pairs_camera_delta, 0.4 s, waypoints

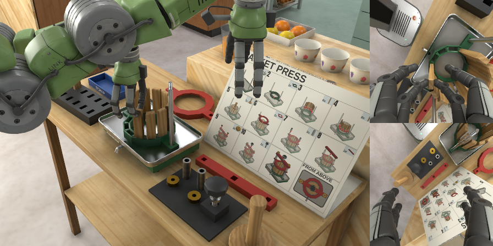R 121 -106 810, -1 81 59, -4 -58 81, 126, tips 18 -74 147, 18 74 147, -18 74 147, -18 -74 147. L -145 -39 1039, -1 83 56, 33 -53 78, 53, tips 18 34 147, 18 -34 147, -18 -12 148, -18 11 148. Base. Camera 728, 1 -81 -58

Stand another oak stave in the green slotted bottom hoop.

R: position x=+0 y=+0 z=+0 rotation rx=+0.1 ry=+0.0 rz=+0.0 middle middle_x=+0 middle_y=+0 middle_z=+0 | L: position x=-1 y=+7 z=+5 rotation rx=+0.0 ry=+0.1 rz=-0.1 grip=+1 index index_x=+0 index_y=-1 index_z=+0 middle middle_x=+0 middle_y=+5 middle_z=-4 ring ring_x=+0 ring_y=-5 ring_z=-4 | base forward=+0 left=+0 turn_left=+0.0
